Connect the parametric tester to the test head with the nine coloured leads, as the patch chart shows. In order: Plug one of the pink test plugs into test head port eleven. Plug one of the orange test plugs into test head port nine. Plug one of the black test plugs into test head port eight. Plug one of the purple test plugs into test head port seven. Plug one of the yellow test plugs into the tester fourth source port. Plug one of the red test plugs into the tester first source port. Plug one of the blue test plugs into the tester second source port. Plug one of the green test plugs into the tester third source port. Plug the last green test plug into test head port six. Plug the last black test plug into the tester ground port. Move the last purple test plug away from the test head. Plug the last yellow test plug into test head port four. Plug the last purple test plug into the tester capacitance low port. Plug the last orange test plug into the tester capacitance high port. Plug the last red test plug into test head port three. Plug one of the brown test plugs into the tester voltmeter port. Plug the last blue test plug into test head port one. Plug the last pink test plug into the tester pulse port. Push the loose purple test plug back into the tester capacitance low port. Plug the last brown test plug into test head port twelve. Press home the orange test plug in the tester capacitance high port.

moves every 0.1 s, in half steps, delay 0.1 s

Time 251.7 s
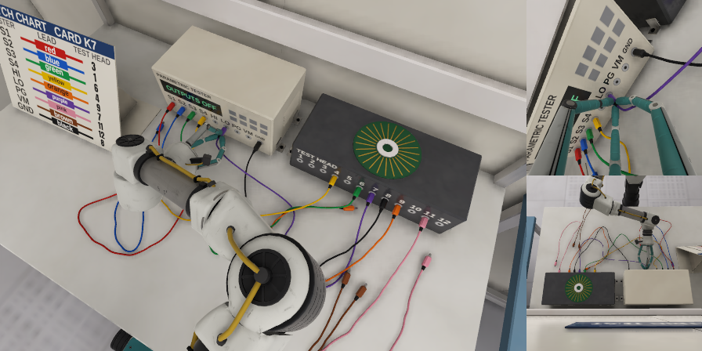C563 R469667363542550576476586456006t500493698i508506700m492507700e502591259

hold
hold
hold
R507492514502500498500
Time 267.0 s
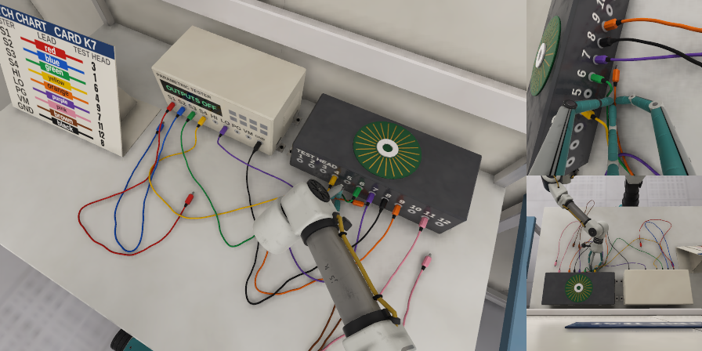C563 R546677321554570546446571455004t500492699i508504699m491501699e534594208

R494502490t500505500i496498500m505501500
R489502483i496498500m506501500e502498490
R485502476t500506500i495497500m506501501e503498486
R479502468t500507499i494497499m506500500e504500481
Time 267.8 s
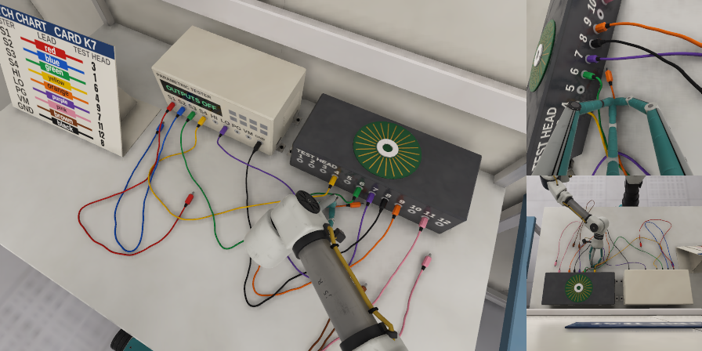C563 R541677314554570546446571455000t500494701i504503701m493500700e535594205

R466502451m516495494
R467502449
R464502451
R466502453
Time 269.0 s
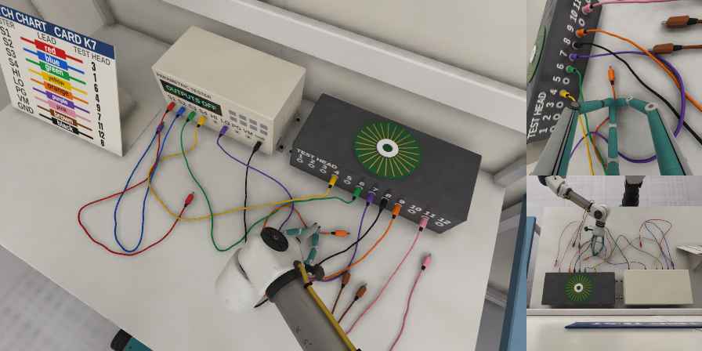C563 R530678298554570546446571455000t500495700i503503700m494500700e536594195

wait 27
R497500497t500510496i490493495m513496495
R497498497t500506497i495495497m508499497
Rt500496499i505501499m499504499
R497494497t500489499i511505499m492508499
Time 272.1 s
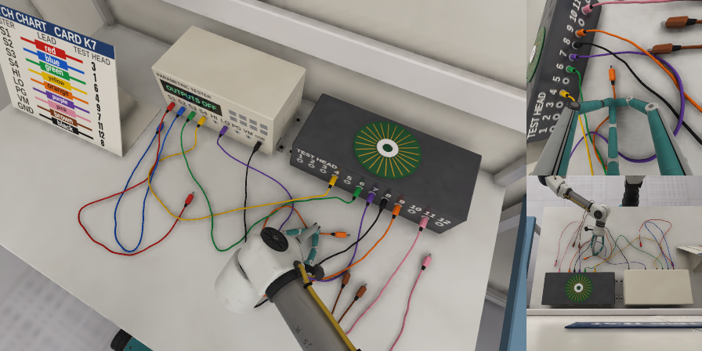C563 R530678298554570546446571455000t500495700i503503700m494500700e536594195

R497484497t500488500i512506500m489510500
R495470497t500499500i502501500m496507501
R493450494t500499500i502501500m494507501
R492434490t500495500i505503500m494504500
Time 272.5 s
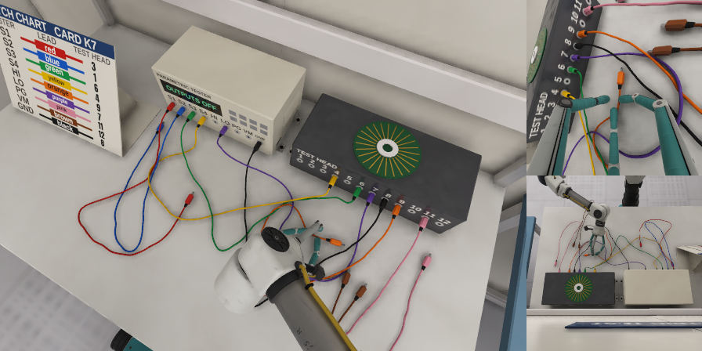C563 R530676297554571546446571454019t500484700i514508700m486508699e536594194

R489414483500508500500t500489500i509505500m492503500e494470482
R486406480500516500500m495501500
R488424483500528498500
R490454490498538498500
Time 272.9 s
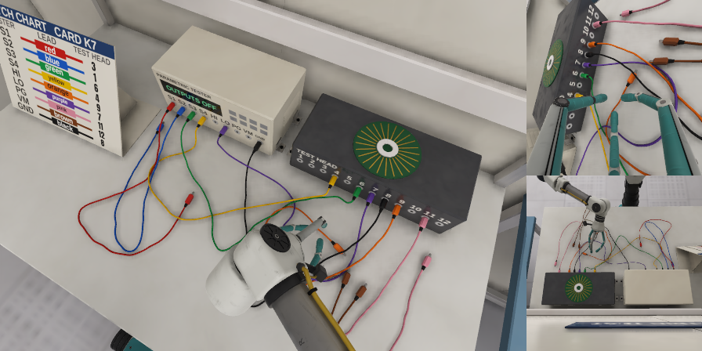C563 R529664295555571544444571456034t500477700i520511699m479512700e536589191

R493478494498544498500
R497492497498548498500
R497496497500548498500
R497496497500548498500e477488581
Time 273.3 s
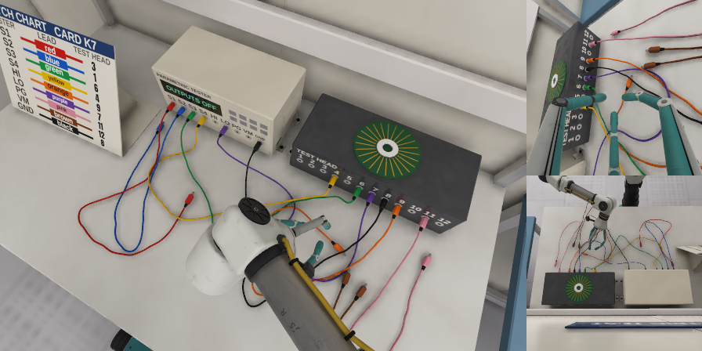C563 R529659293564570530437571469036t500476700i521512699m479512700e533585202

R498498498500548498500
R498496500501548496500
R498498500501548496500
R500502500498548498500e472492567
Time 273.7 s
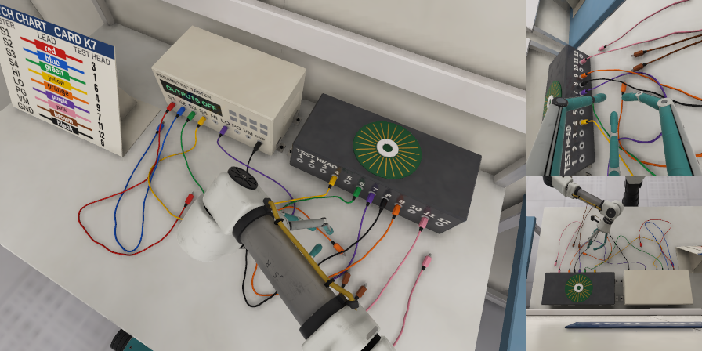C563 R529658291571570512431572487036t500476700i521512699m479512700e530583214

R515520506498542498500e474494560
R530538513500534498500e481504549
R537548517500522498500
R536546514
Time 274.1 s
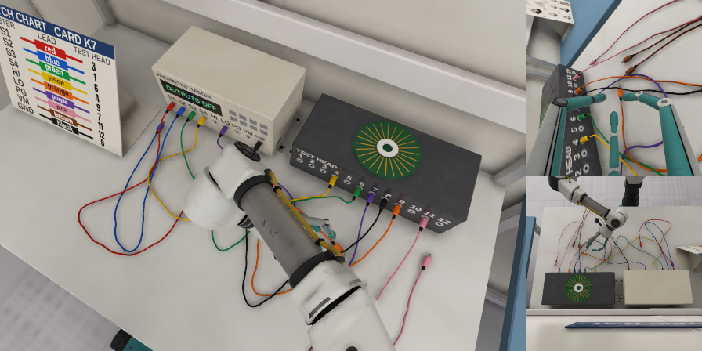C563 R532661291572569495431573504036t500476700i521512699m479512700e525582225

R522532509
hold
R502504500
hold
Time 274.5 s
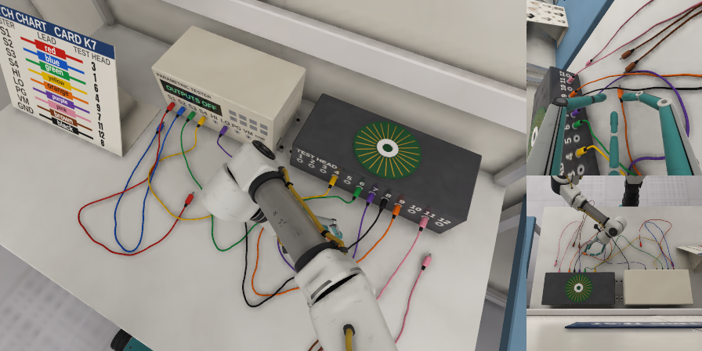C563 R536667293572568491432573507036t500476700i521512699m479512700e525585227

hold
hold
R493478494
R488460489500504500500
R481444485500514500500
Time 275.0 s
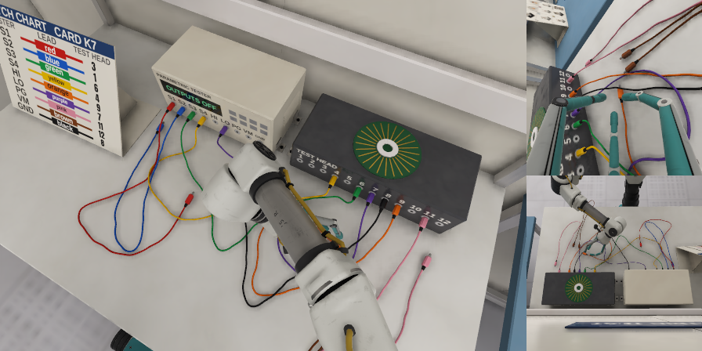C563 R537667293572568491432573507036t500476700i521512699m479512700e525585227

R474442488500526500500e480466516
R474454498500536500500e467462538
R474472506500542500500e459470554
R475486511500544498500e455480563
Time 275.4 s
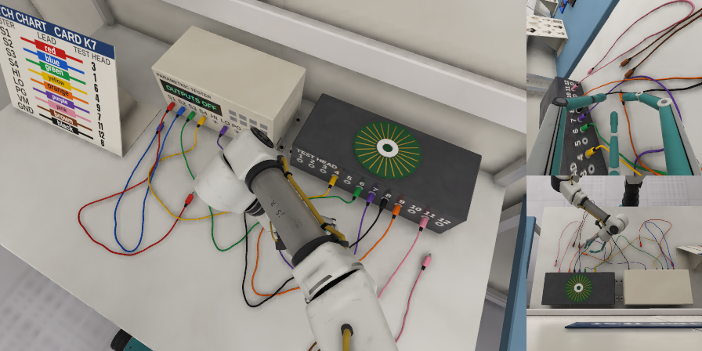C563 R534659291571569483433573515036t500476700i521512699m479512700e523580229

R476496513500546498500e459496562
R478498514500546498500e465506555
R481502512500544500500e468512552
R500520508500538500500e473516545
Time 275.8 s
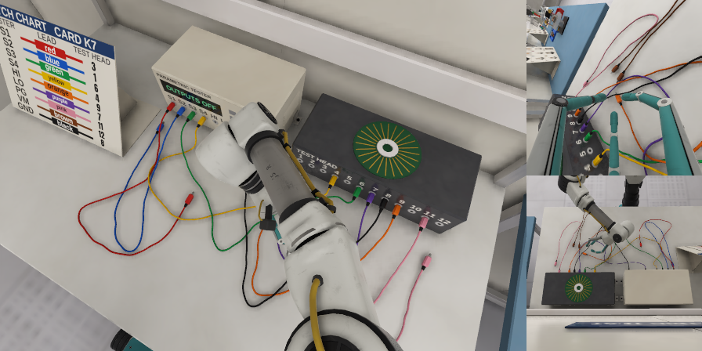C563 R530658291565568466439573531036t500476700i521512699m479512700e516578239

R520540503500530500500e488522532
R533550499500520498500
R532546495
R521528497
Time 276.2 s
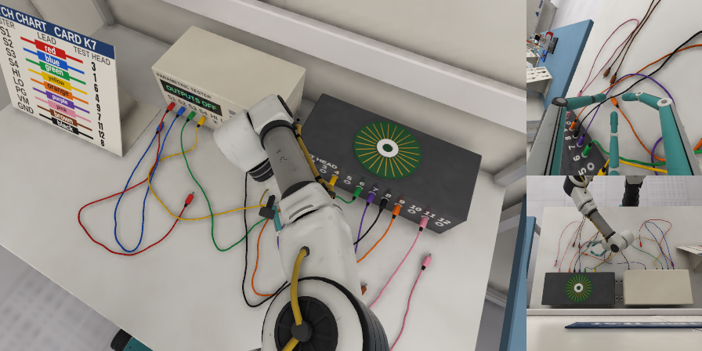C563 R531663292557568454446573542036t500476700i521512699m479512700e513580244

hold
R502502498502500500500
hold
hold
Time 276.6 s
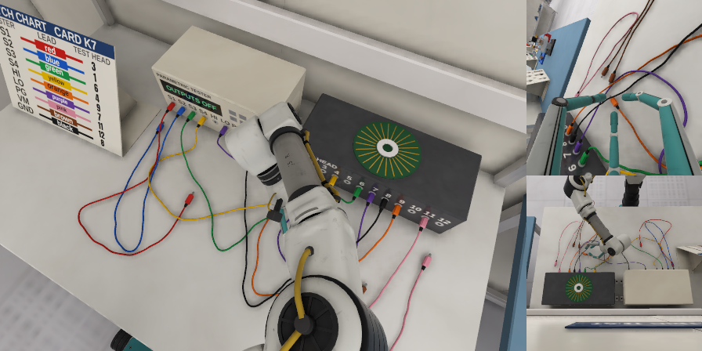C563 R534667291557568454447573543036t500476700i521512699m479512700e513583245

hold
R511504498500506500500t500505500i496498500m504498500
R523510497500514500500
R540518497500522500500i496498500m504498500
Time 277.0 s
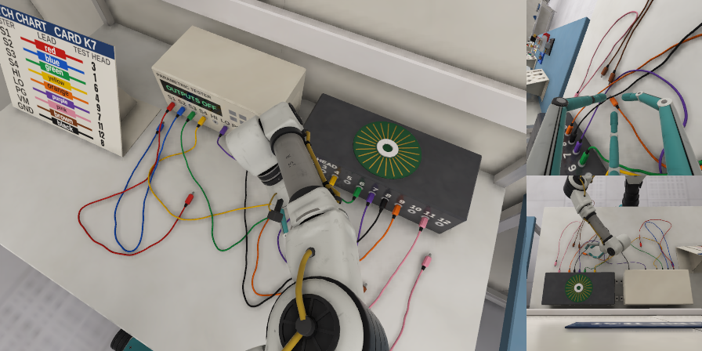C563 R534667291556569454447573544034t500477700i520511699m479512700e513583245

R548524499500526500500t500504499i495497499m505497499
R542530497500522500500t500501500i499500500m501499500
R527532498500516500500
R513534499
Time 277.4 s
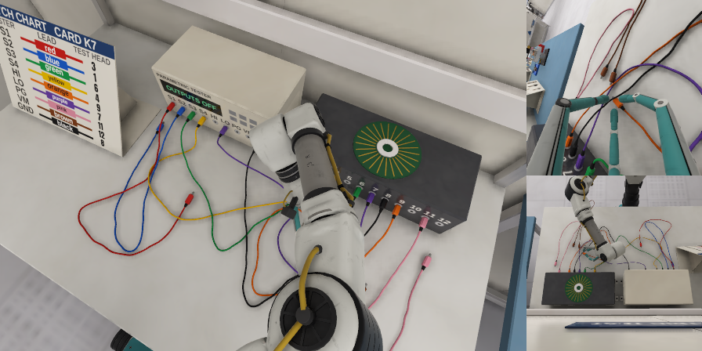C563 R541671291549569447453573550022t500483699i514508699m485509699e514588246

R504530499
R498522498i501500500
R498510500500500498500t500503500i498498500m502499500
Rt500505500i496497500m504498500
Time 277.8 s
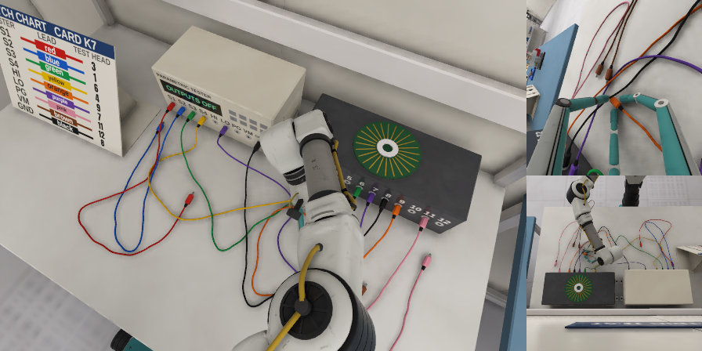C563 R543677290547569445455573552024t500482700i516510699m484509699e514592248

R498502500t500505500
R498502500t500505500i496498500m504499500
R498502498t500505500i496498500m504499500
Rt500504500i500501500m504499500
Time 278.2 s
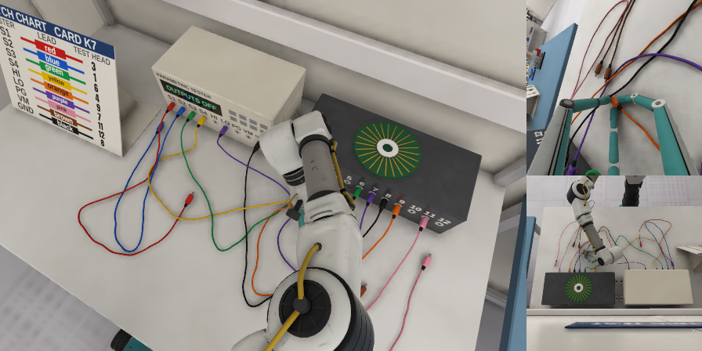C563 R543677291548568445455573552014t500487700i512506699m487506699e514592248

Rt500503499i496499499m504499499
Rt500506497i490496496m509496496
Rt500507497i489495496m510496496
hold
Rt500505498i490496497
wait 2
R496498499t500502499i495498498m505498498
R496496499t500499500i501500500m500501500
R498494500i501501500m499501500
R498490498
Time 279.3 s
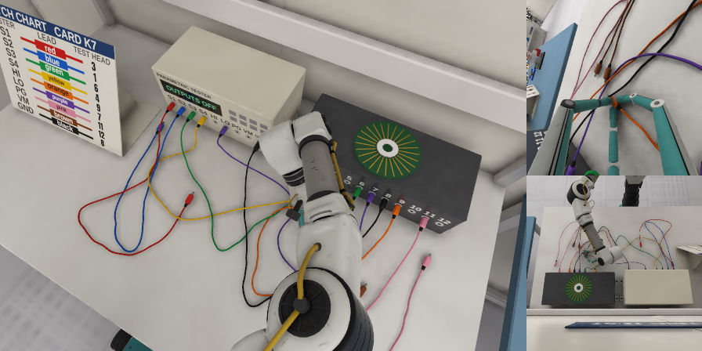C563 R543677291548568445455573552011t500490698i512504699m488505699e514593248

R498476498t500499500i501501500m499501500
R497458497t500498500i501501500m499501500
R492432492t500490501i506504500m494504500
R484412488t500488501i508506500m492506500
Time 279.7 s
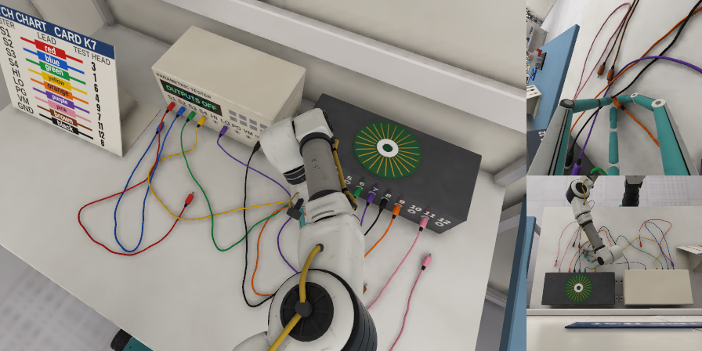C563 R543674290548568445455573552014t500488698i513506699m487506699e514591247

R458408494500496500500t500490501
R437420506500494500500
R434466518498492500500t500498500
R450510521498492500500
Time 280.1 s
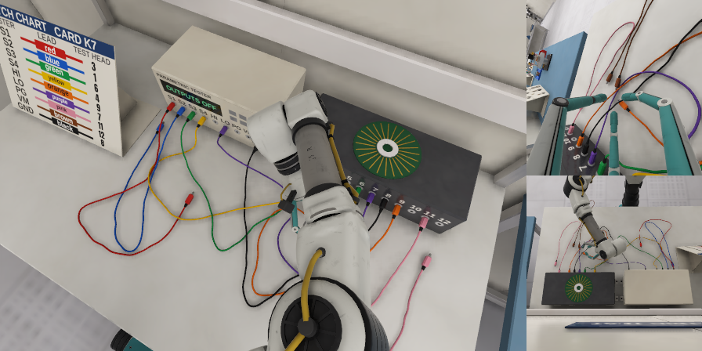C563 R537661290549569446454573551034t500477700i521511699m479512699e514583245

R480540516
R505544505
R513530497
hold
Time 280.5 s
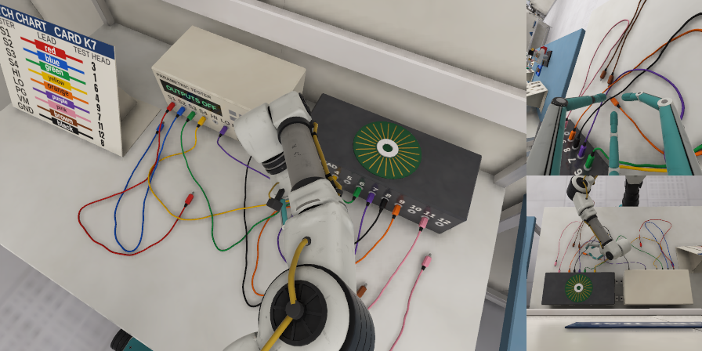C563 R534666293551568447453573549035t500476699i521512699m479512699e511585248

hold
hold
hold
R511504496500504500500t500505500i496498500m504498500
R524512493500508500500
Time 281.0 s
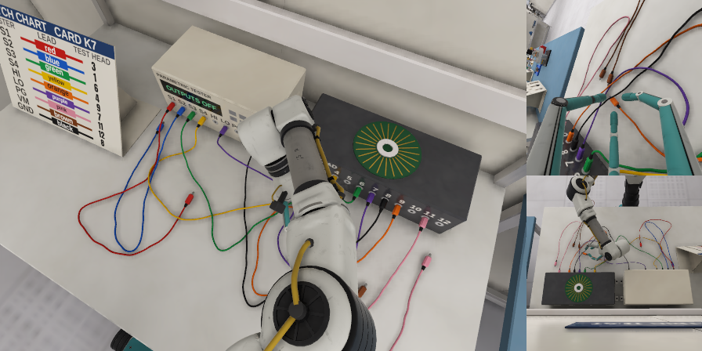C563 R535667292551568447453573549035t500476699i521512699m479512699e512586248

R539522491500510500500
R542528487500512500500t500502500i498499500m502499500
R533530489t500506498i492496498m508496498
R520530492500506498500t500501500i499500500m501500500
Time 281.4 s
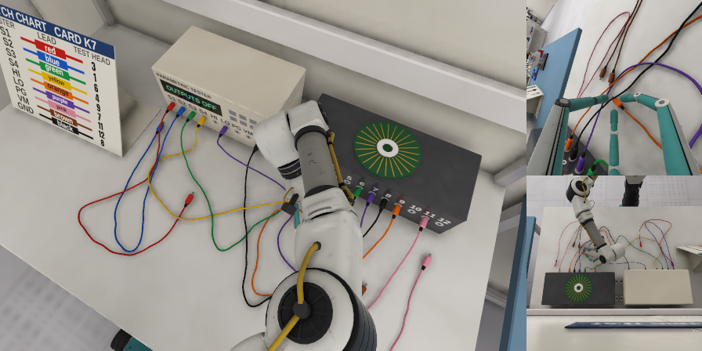C563 R541671291547568444455573552025t500482699i516509699m483509699e513589247

R509530496t500499501i501501501m499501501
R502526498
R498518500
Rt500503500i498499500m502499500
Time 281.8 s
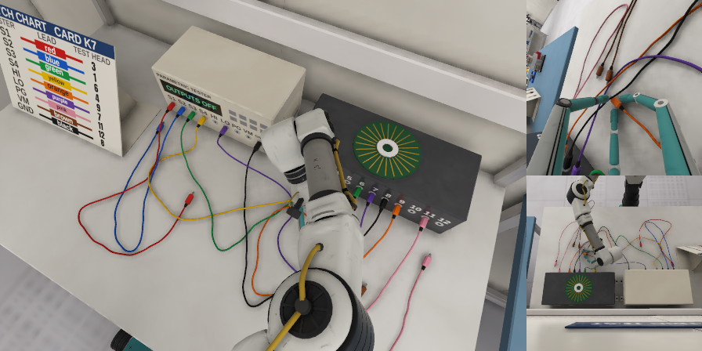C563 R543676290547568443457573552024t500482700i516509700m484509699e514592248

Rt500506500i496497500m504497500
R498502498t500506500i496498500m504498500
R498502498t500506500i496498500m504498500
R498502498t500505499i496498500m504498500
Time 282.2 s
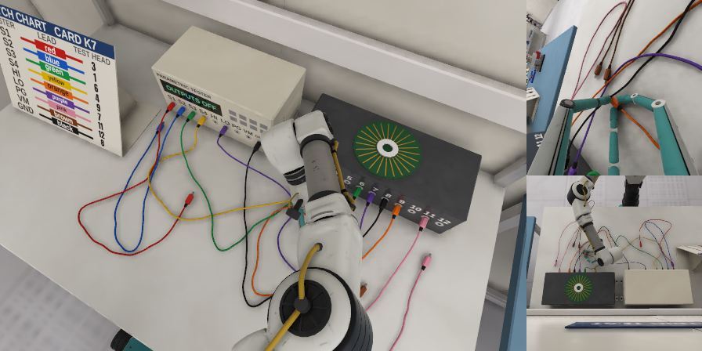C563 R543677290547568443457573552014t500487700i512506699m487506699e514593248

Rt500502499i499500500m501500500
Rt500507498i493497498m507497498
R498500500t500511496i488495495m512495495
Rm512495496
Ri489495496
hold
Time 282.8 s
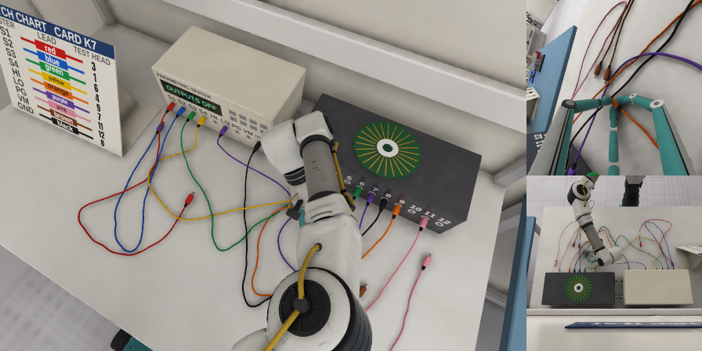C563 R543677290547568443457573552008t500492699i510504699m489504699e514594248

hold
R488492509
R479482520
R476458523e479484518
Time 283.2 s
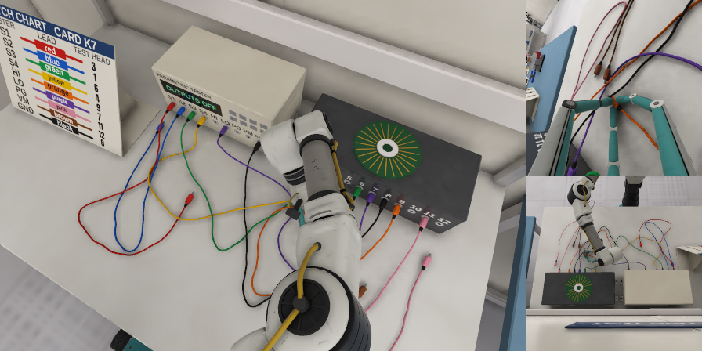C563 R542677291547568443457573552008t500493698i510504699m489505699e513594249

R479430518e481466510
R486398509t500504499m512495496
R489374502
R492360498
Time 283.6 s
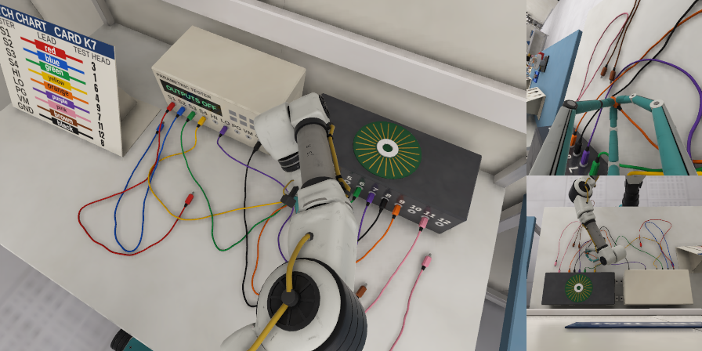C563 R540666294547568444457573553007t500494698i510504699m489505699e511589250

R490358498500498500500
R473376508500488500500e478432487
R452402520500474500500i488495496
R434436530498462498500
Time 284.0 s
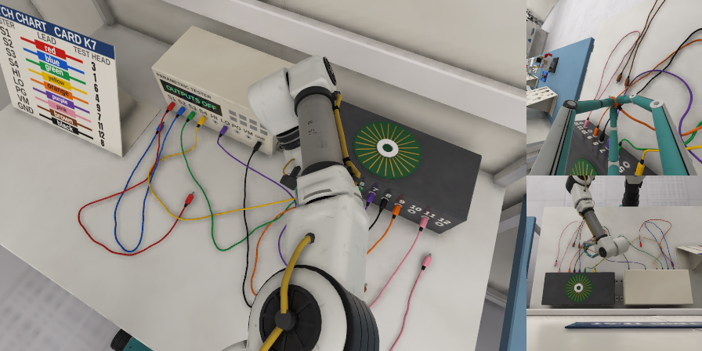C563 R538645295548569446455573551007t500494698i510505699m489505699e509577247

R424466538498456498500
R419486541498452498500
R416494542500452498500
R417498540500452500500t500503499i488496495m513496495
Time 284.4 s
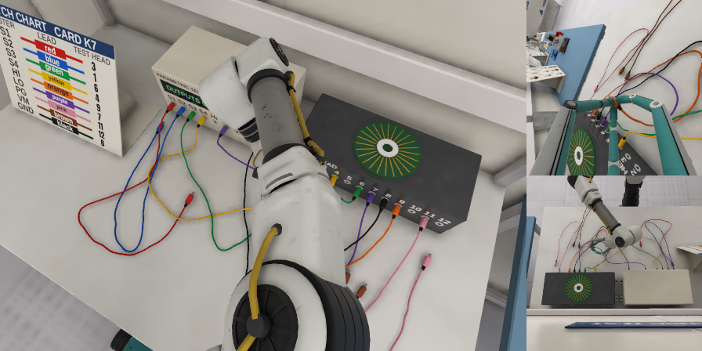C563 R527639302561568459444574538007t500494698i510504699m489505699e504569247

R417498540500452500500
R419498541500450500500
R419498541500450500500
R419496541500450498500
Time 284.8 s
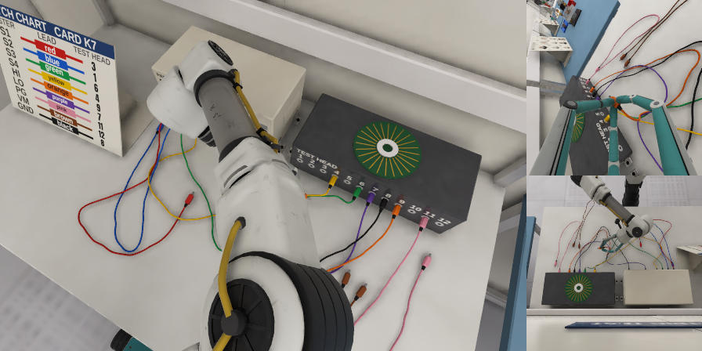C563 R515639310570567477436574522007t500494698i510505699m489505699e500566248

R419498541502452500500e476480507
R421498541502450500500
R421498541500450500500
R423498540500450498500i487497496m512497496
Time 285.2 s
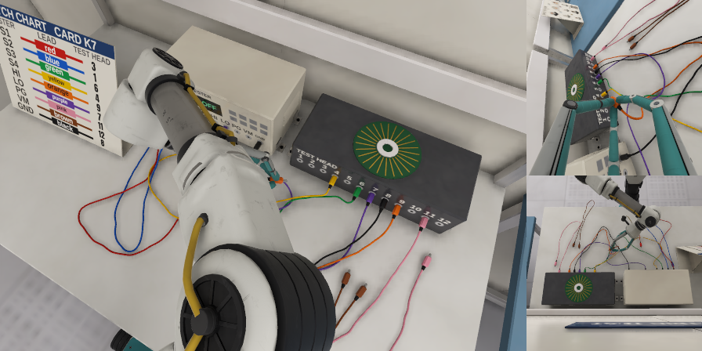C563 R503639318574567498433574504007t500494698i510505699m489505699e496562250

R423496542500450498500
R423496542500450498500
R423498540500450500500
R423498540502450500500
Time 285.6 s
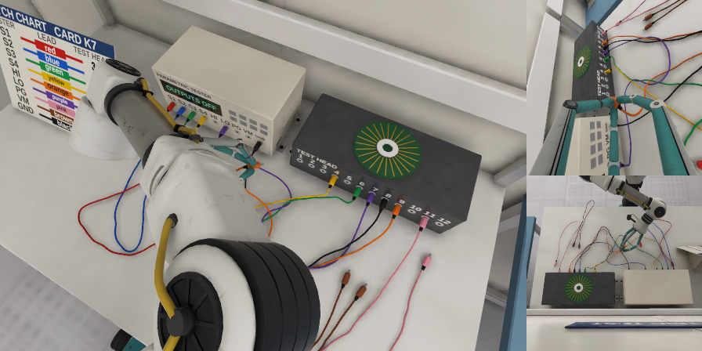C563 R490639326573566518435575485007t500494698i510505699m489505699e493560250

R425498540502450500500
R425498542500450498500i487497495
R425498542500450498500e493498503
R425498542500450498500t500502500m512495495e496498501
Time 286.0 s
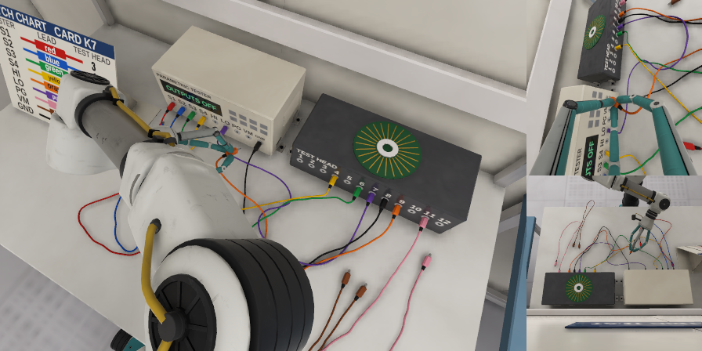C563 R478639335565566538442575468007t500495698i511505699m490506699e492559251

R425498542500450500500e500498498
R427496543500450500500i486498495
R429498543500450500500
R429502543502450498500
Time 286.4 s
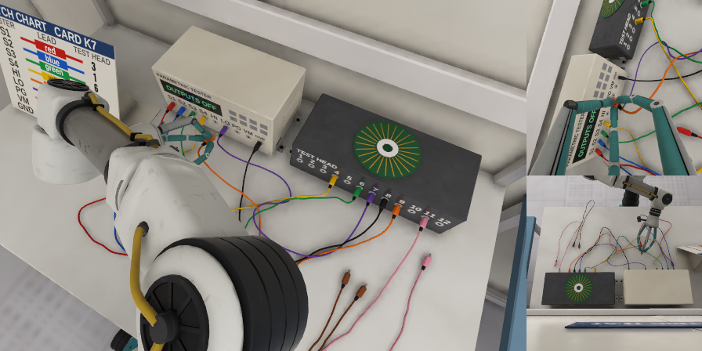C563 R466639343553566554454575453007t500494698i511505699m489506699e491558251

R432514544502452498500
R445548541502460498500
R463586537500470500500e503548531
R481614528
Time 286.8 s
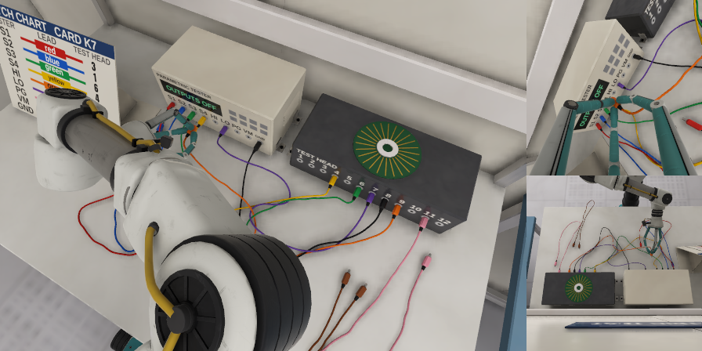C563 R455643351538565566467576444007t500495698i510505699m489506699e492561252

R493622521
R499606512
R500582508
R501548504
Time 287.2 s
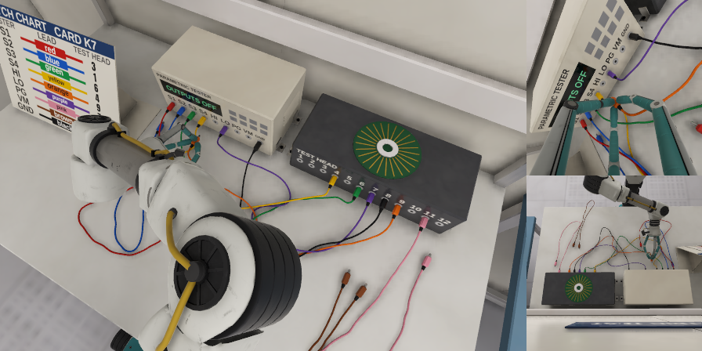C563 R454662355534565567470576442007t500494698i510505699m489506699e492571258

R500522500
hold
hold
hold
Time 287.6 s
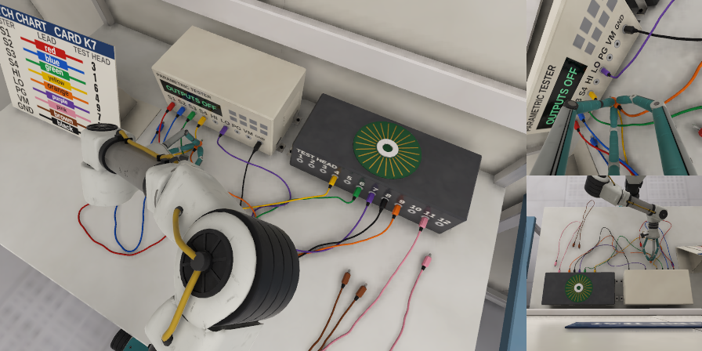C563 R454667355534565568470576442007t500494698i510505699m489505699e492574260

R505498513503502497500t500503499i483496494m516494494
R512496527507504495500t500506498i481495493m518493493
R522496546510504494500i480495493m519493493e486512515
R528496556510504494500i480495492e484512517
R527496553e491514512
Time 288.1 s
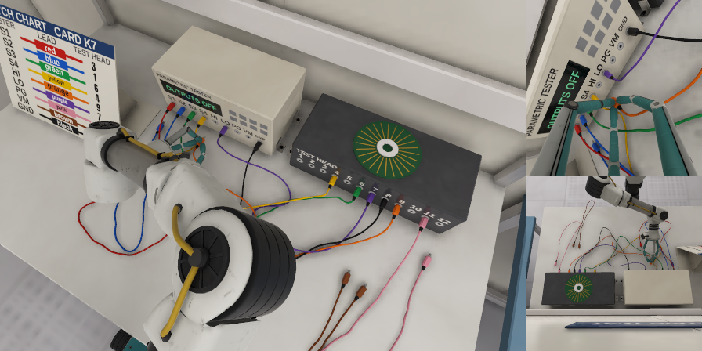C563 R456666359537563569470578445006t500495698i510505699m489505699e491575262

R522496546i481495493m518493493
R517496535
R513496525
R509498516m519493492
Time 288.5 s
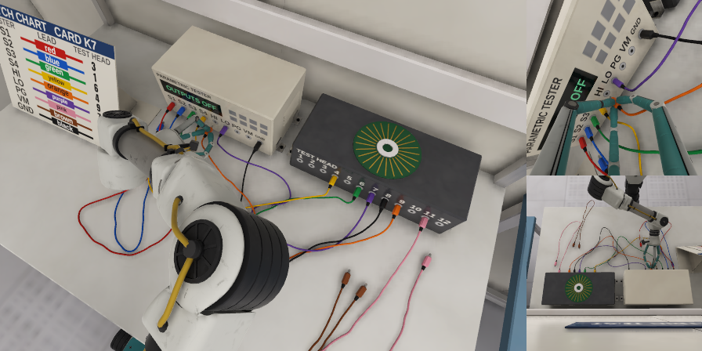C563 R461666367538560570471580447006t500495698i510505699m489505699e489577263

R505500513
R506502512i481496493
R506500510m518494493
R504500509t500504499
